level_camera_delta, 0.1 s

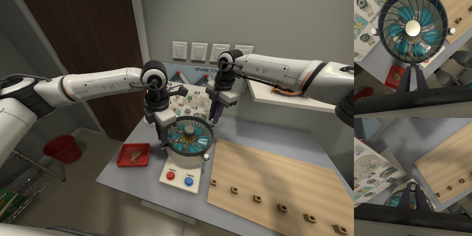R 171 379 405, 0 100 0, 45 0 -89, 17. L -56 381 292, 0 100 0, 57 0 -82, 17. Base. Head 10 42. Camera 585, 0 67 74, 100 0 0

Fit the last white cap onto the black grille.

R496516499500500500483 L498515497500500500483 B500500500 E501500
